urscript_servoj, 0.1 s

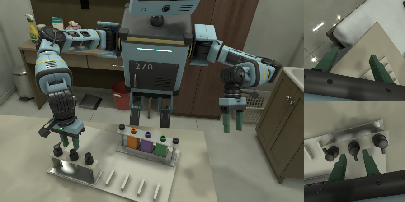R joints 130 34 -127 74 -67 71 46, 592 -289 175, 0 0 -100, -26 -97 0, 36. L joints 94 67 -67 125 58 -85 -89, 509 332 248, 56 9 -82, 51 -82 26, 70. Torso joints 457. Base. Camera 1148 7 807, -81 0 -58, -5 100 6
servoj([2.2616, 0.5931, -2.2110, 1.2958, -1.1613, 1.2336, 0.8035]) # right
rq_move(172) # right
servoj([1.6480, 1.1669, -1.1634, 2.1740, 1.0159, -1.4916, -1.5538]) # left
rq_move(92) # left
set_torso([0.457])
set_base([0.000, 0.000, 0.0000])

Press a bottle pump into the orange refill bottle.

servoj([2.2607, 0.5940, -2.2104, 1.2931, -1.1609, 1.2344, 0.8007]) # right
set_base([0.000, 0.000, -0.0003])
